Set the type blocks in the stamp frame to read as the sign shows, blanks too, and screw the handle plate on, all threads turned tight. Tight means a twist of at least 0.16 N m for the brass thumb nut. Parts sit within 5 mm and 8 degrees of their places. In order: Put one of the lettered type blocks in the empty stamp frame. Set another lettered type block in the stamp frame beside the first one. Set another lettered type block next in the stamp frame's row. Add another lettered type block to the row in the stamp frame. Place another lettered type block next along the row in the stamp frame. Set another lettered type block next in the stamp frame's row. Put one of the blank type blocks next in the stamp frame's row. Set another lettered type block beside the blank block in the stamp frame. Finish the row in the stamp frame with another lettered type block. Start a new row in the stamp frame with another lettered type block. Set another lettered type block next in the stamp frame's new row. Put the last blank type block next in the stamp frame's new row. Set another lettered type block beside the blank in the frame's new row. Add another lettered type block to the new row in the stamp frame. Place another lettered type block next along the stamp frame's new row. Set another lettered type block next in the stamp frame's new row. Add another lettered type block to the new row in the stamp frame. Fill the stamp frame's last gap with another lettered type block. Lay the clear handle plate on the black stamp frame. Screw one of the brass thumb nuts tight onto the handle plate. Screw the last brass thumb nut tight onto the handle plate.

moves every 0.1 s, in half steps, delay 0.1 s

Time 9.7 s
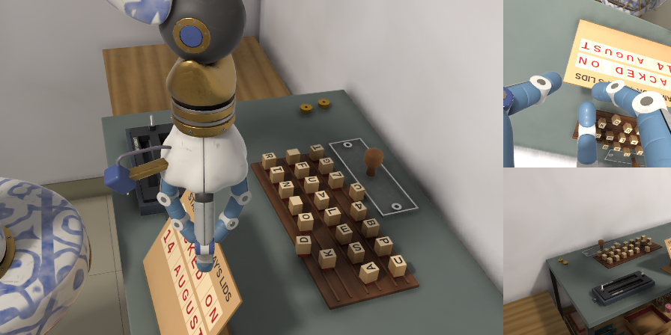C537 R493615371500600499493501600026t500464647i512507647m488507647e420518386

R588516566501552498500
R588516566501554498500
R589516568501554498500
R589516568501554498500
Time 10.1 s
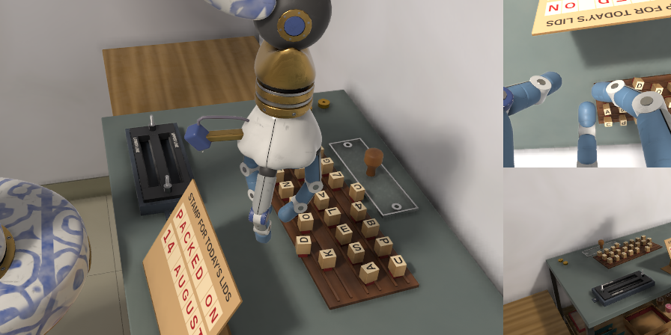C537 R515619388499600499538501593026t500464647i512507647m488507647e438523385

R588516566501554498500
R588516566501554498500
R590518566501552498500
R588518566501552498500
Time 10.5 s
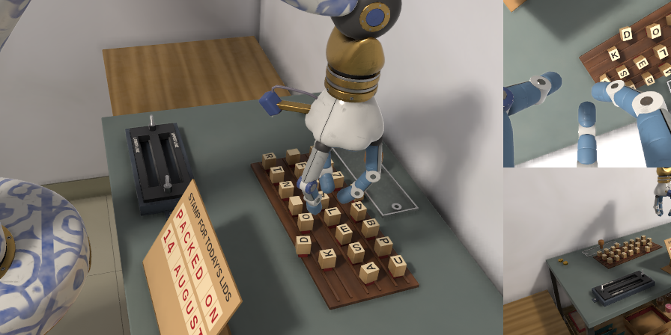C537 R534623403499600500571501570026t500464647i512507647m488507647e456532391

R588524566499554497500
R585532562499552497500
R574546554501540498500
R558556542501528498500
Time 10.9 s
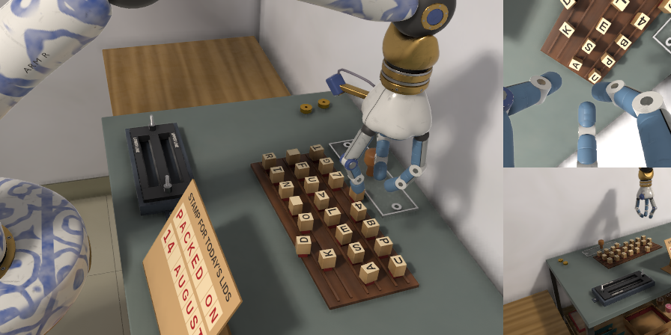C537 R553629417499600500592501538026t500464647i512507647m488507647e473549400

R533548523500516496500
R513532506
R503516499501500498500
hold
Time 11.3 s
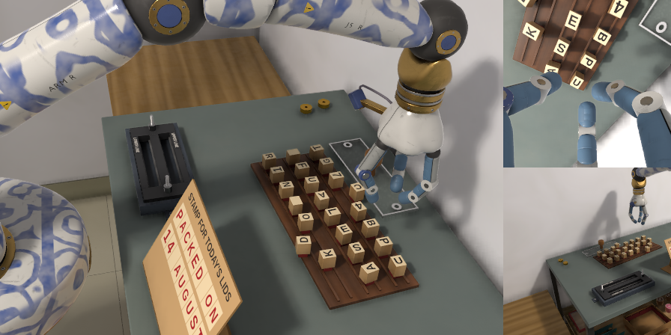C537 R559638421500600500596500529026t500464647i512507647m488507647e481561404

hold
hold
R507528504
R513558509
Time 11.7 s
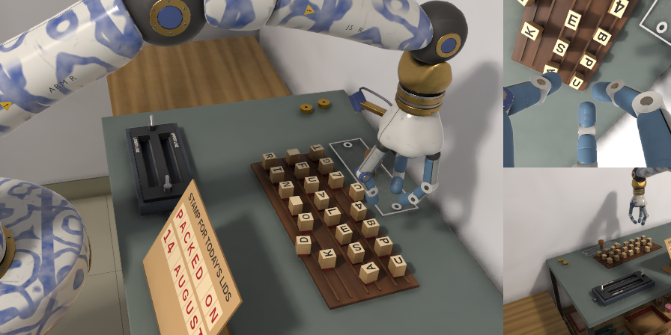C537 R559639421500600500596500529026t500464647i512507647m488507647e481561404

R515574510
R511572505
R505554503
R502534501
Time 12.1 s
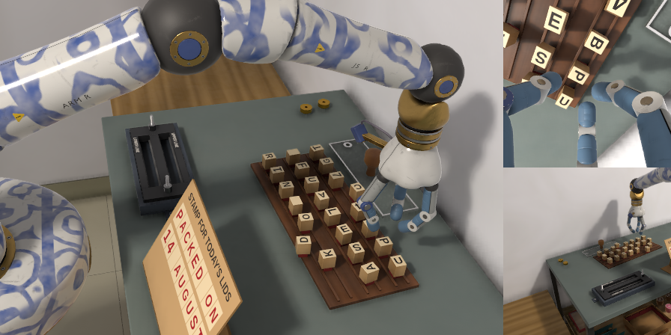C537 R562655423499600500596501529026t500464647i512507647m488507647e485570406

R500514500
hold
R500498500
hold
R500502500
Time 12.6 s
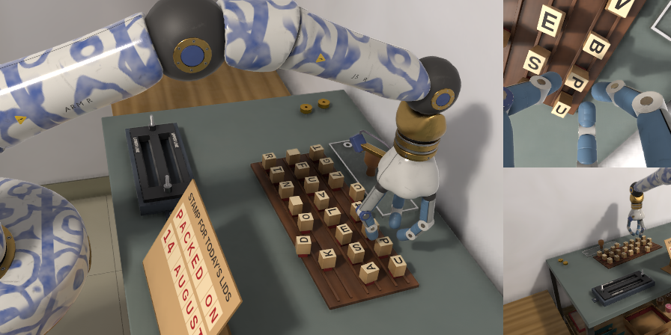C537 R562658423500600500596500529026t500464647i512507647m488507647e486572406

R500508500
R500516500500502500500
R500520500
R500518500
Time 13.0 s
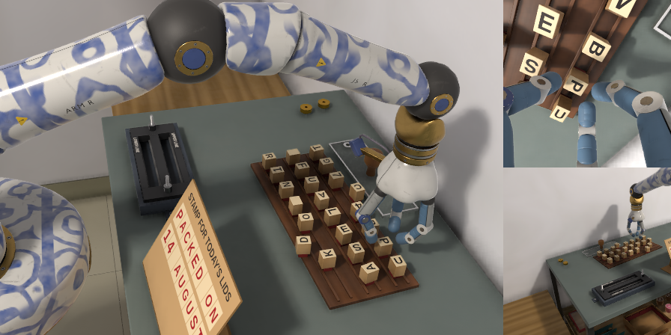C537 R562660423500600500596500528026t500464647i512507647m488507647e486573406

R500512500
R500508500
hold
hold
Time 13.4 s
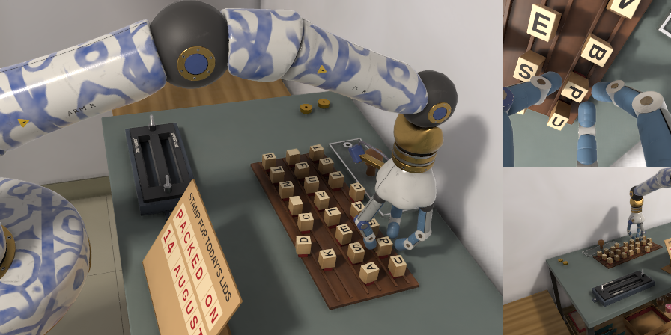C537 R562663423500600500596500528026t500464647i512507647m488507647e487574406

hold
Rt500505500i497499500m503498500
hold
Rt500506500i497498500
Rt500504500i498498500m503499500
Ri498498500m503499500
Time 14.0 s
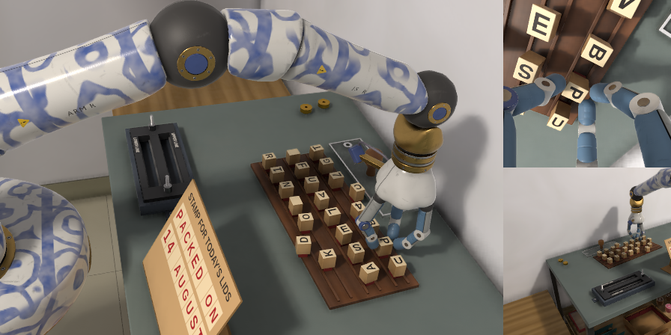C537 R562663423500600500596500528020t500469647i510506647m490505647e487574406

Rt500504500i498498500
Rt500506499i498498500m502498500
Rt500507498i498498500m502497500
Rt500507498i497497499m502496499
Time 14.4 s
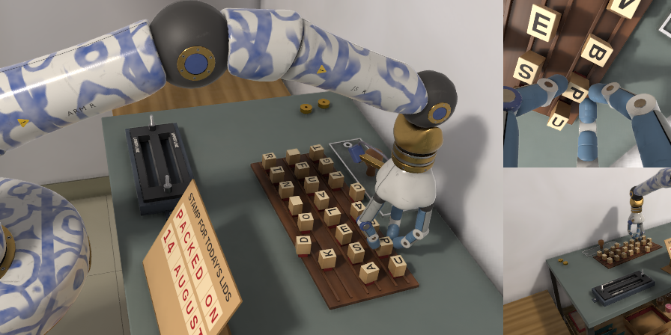C537 R562663423500600500596500528016t500471647i509505647m492506647e487574406

Rt500506498i496496498m502494498
Rt500505498i496494497
Rt500504498m501494498
hold
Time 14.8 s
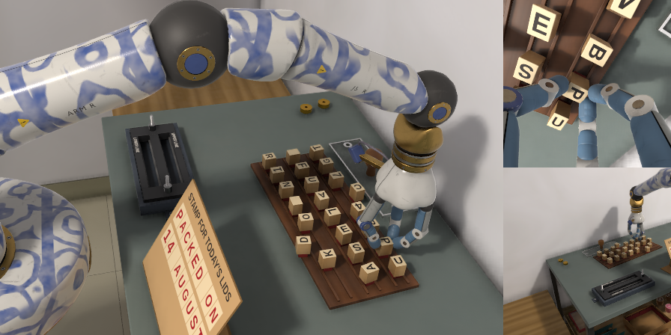C537 R562663423500600500596500528015t500472647i508505648m493505648e487574406

R498490499
R497474501
R494452504
R486436511
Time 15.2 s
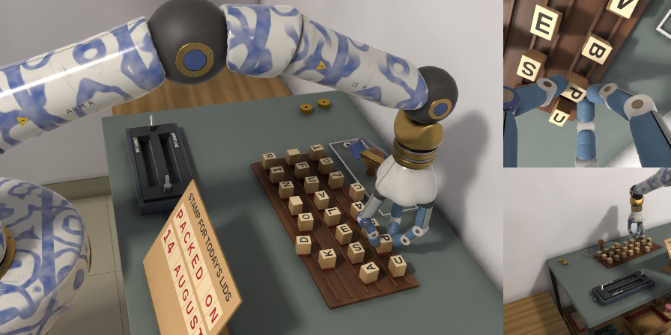C537 R562660423500600500596500528015t500470647i507504647m492503647e486573406

R457436532
R426446555499500502500
R411464568497500505500
R406482570
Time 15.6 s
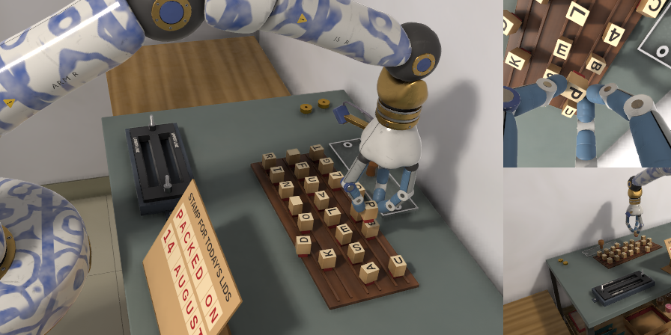C537 R555649428500600500596500528015t500470647i507504647m492503647e478559409

R405494571499500506500
R401498574499500506500
R404500573497502505500
R405500571497502505500
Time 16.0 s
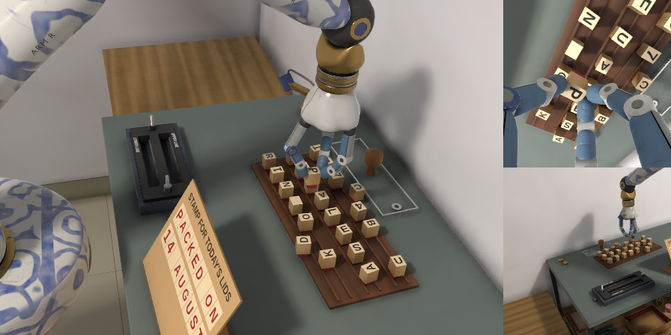C537 R534645444497600499596503528015t500470647i507504647m492503647e467547415

R402500572498500508500
R404498573
R407498572499500506500
R405500571
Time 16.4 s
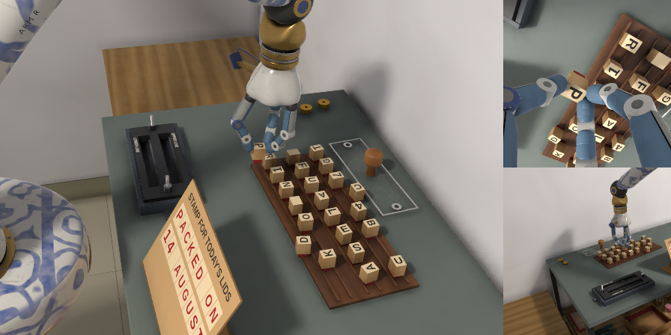C537 R513645460493600498596507528015t500470647i507504647m492503647e457542422

R405500571497500505500
R405500571497502505500
R407500572499502506500
R406502570
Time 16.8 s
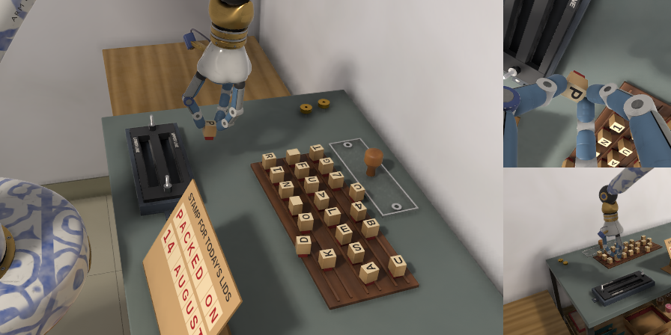C537 R489645479490599496596511527015t500470647i507504647m492503647e449540429

R413514564500500504500
R426528555
R460534532
R487532509
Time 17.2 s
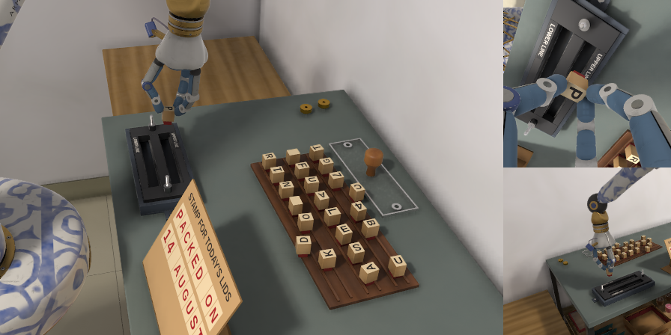C537 R470648493487599496595514526015t500470647i507504647m492503647e443542437

R498520499
R500506500
hold
hold
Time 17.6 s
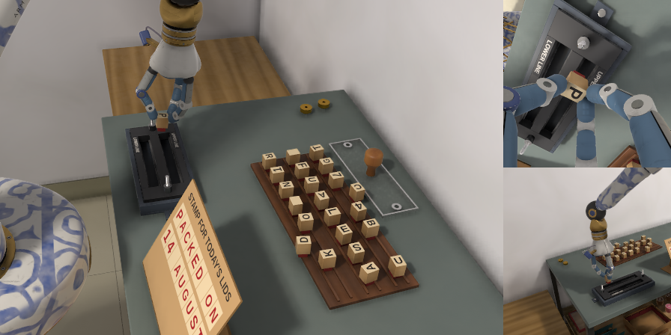C537 R468653495487599496595514526015t500470647i507504647m492503647e444544439

R503508504
R502518505
R502520505
R501514503501502498500
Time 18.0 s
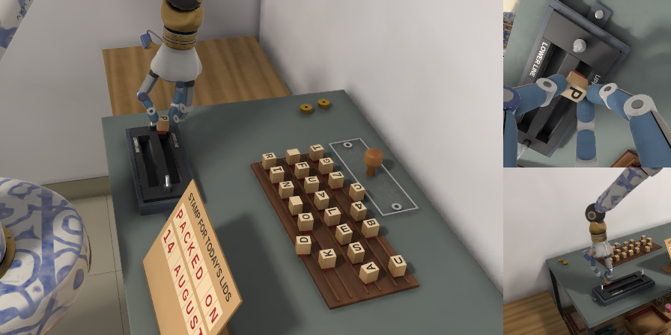C537 R469656495487599496595514527015t500470647i507504647m492503647e445545440

R500508500
hold
hold
hold
R500502500500498500500
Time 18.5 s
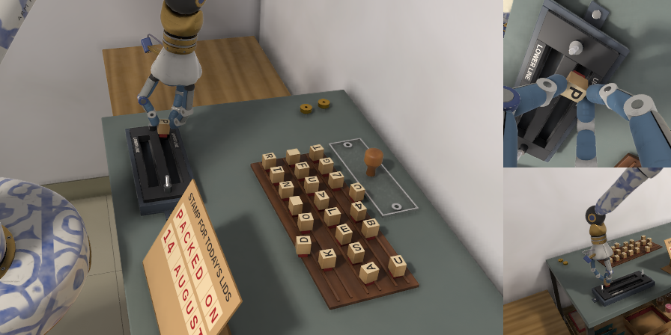C537 R469657496487599497596513526015t500470647i507504647m492503647e445546441

R501506503501494498500
R503508504499492497500
R501508503499494497500
R499510502
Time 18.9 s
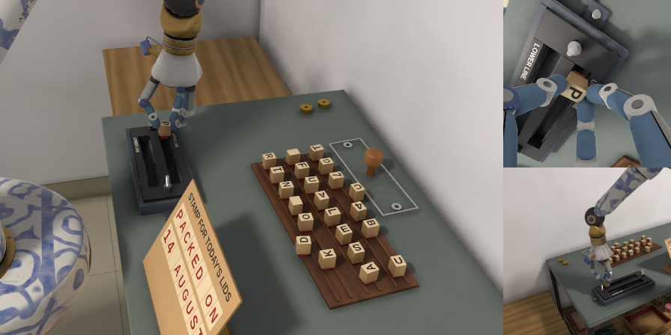C537 R469658496489599496595512529015t500470647i507504647m492503647e445547441

R500508500
R502504501
R502504501
hold
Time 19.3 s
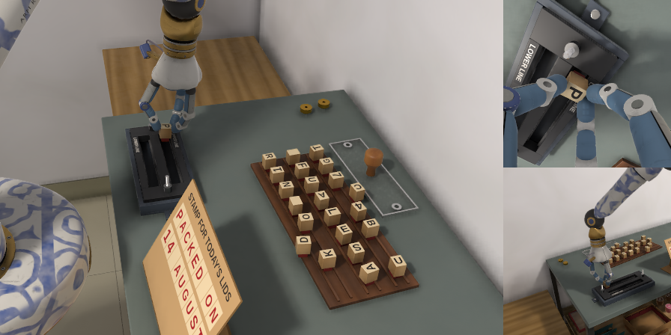C537 R469660496489599496595511530015t500470647i507504647m492503647e445548442

R500502500499500497500
R497504501501500494500
R496504503503500490500
R495506502503500488500
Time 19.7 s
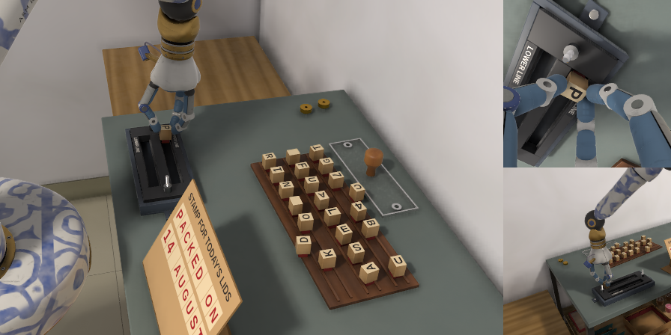C537 R469661497492600496595508530015t500470647i507504647m492503647e444548443

R495506502504500487500
R495506502503500488500
R496506500503500490500
hold
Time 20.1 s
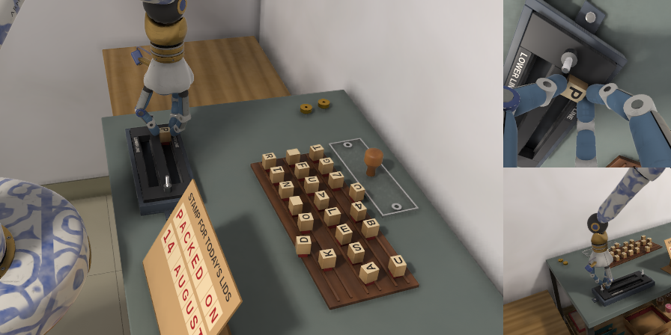C537 R468662497500600499595500530015t500470647i507504647m492503647e440546444

hold
hold
Rt500497500i503501500m497501500
Rt500496500
Rt500495500
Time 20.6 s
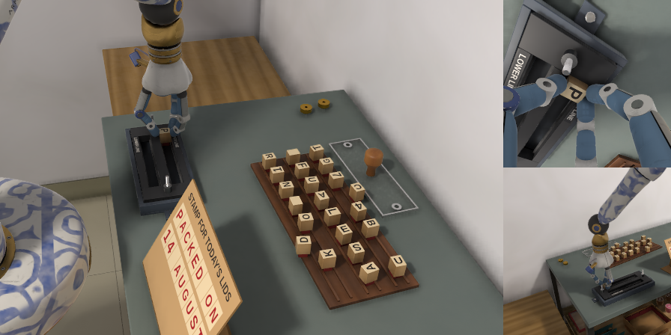C537 R468663497503600499595497531016t500469647i507504647m492503647e439545444

Ri502502500m497502500
Rt500500499i502502500
Rt500502500i502502500m499502500
Ri502501500
Rt500501500
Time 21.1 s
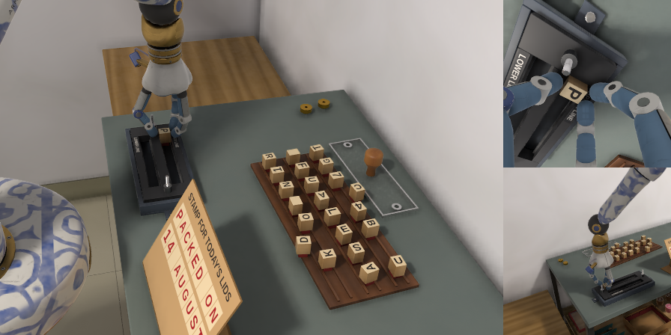C537 R468663497503600499595497531024t500466647i511506647m488506647e439545444

hold
Rm500501500
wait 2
R500490500
R502478496
R512464490500504500500
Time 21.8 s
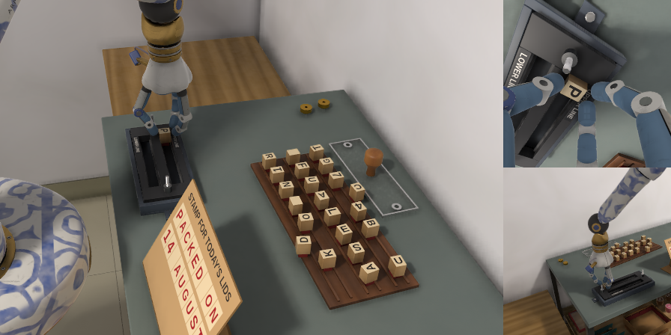C537 R468661497503600499595497531024t500467646i512507647m488507647e438545443

R528456480500512500500
R553462464500528500500
R576472446499546502500
R586484438499558502500
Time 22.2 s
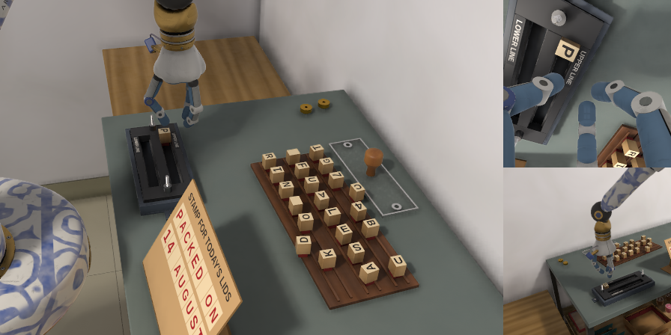C537 R475654493503600499598497520024t500467646i512507647m488507647e439541438

R589494437500560500500
R592498436500562500500
R592500436500560500500
R590500435500560500500
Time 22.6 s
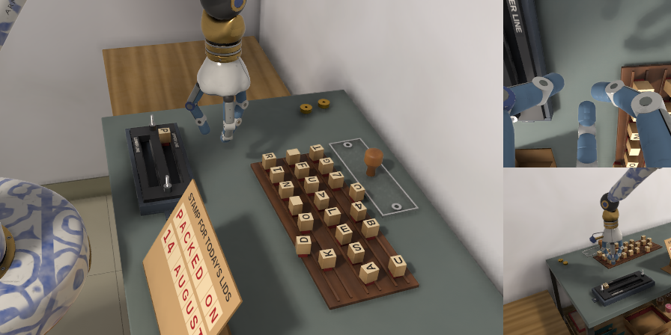C537 R497652476501600499595499469024t500467646i512507647m488507647e445541434

R590500435500562500500
R590500435500560500500
R589500437500560500500
R590500435501562498500
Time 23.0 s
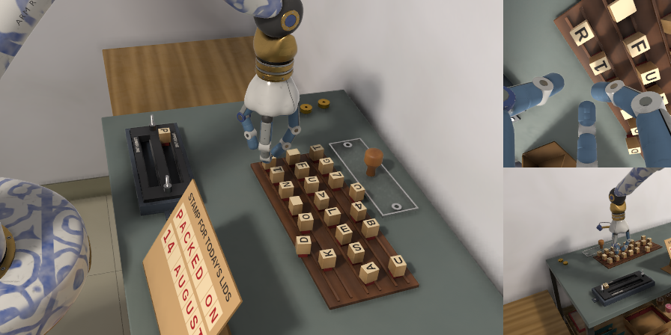C537 R517652462500600499571499429024t500467646i512507647m488507647e454545431

R589502437501558498500
R579512443500544500500
R565522454501530498500
R538526472501516498500
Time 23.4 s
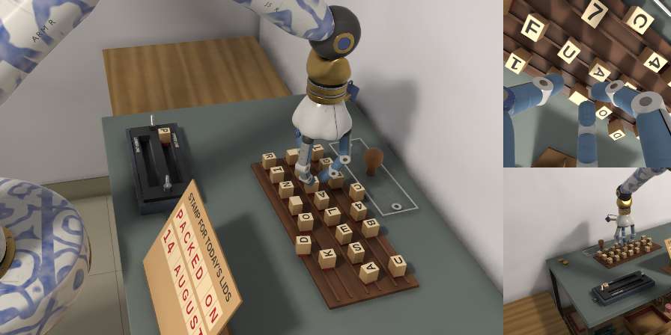C537 R533653450499600499541500409024t500467646i512507647m488507647e464552428

R515524487
R503514499
hold
hold
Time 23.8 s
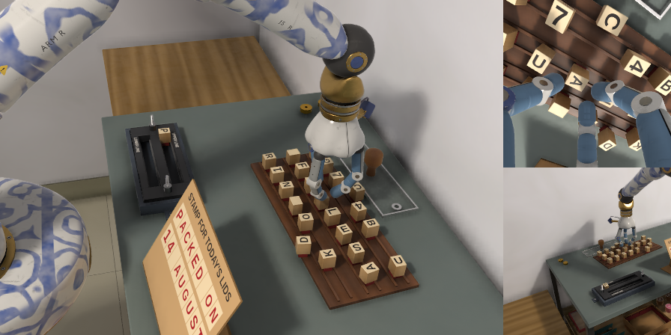C537 R538658446500600500534500406024t500467646i512507647m488507647e469557427

hold
hold
R501512498
R501522498
R503522499
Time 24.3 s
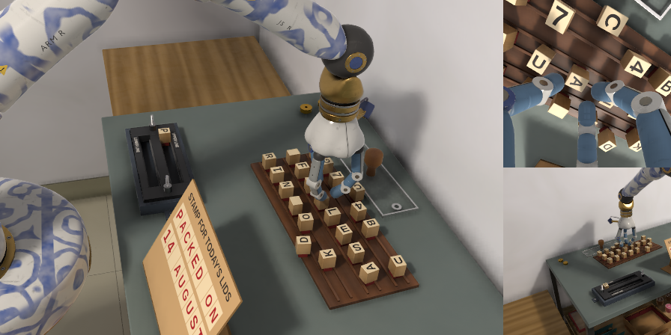C537 R538659446500600500534500406024t500467646i512507647m488507647e469557427

R500516500
R500512500
R500508500
R500504500
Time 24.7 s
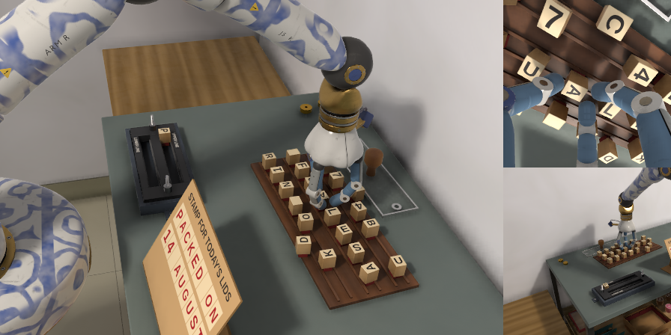C537 R538663446500600500534500406024t500467646i512507647m488507647e470559428

hold
hold
Rt500505500i497499500m503498499
hold
hold
